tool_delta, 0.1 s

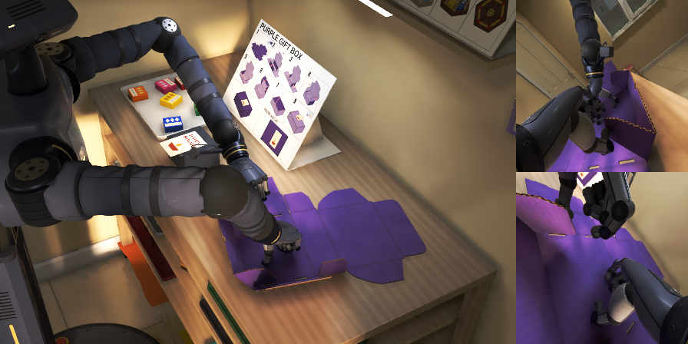R 51 1179 1162, 1 100 0, 59 -1 81, 27, tips 16 18 106, 16 76 107, 7 43 74, -10 40 66, -21 39 60. L -15 1106 1239, 21 89 -41, -37 46 81, 28, tips 16 -17 107, 16 -77 108, 6 -44 74, -10 -40 66, -22 -39 60. Base. Camera 1178, 0 62 79, 100 0 0

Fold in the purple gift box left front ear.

R500498519501501500509t504496501i497511504m500500500r500500500l500500500 L445511502495496500499t499500500i500500500m500500500r500500500l500500500 B500500500
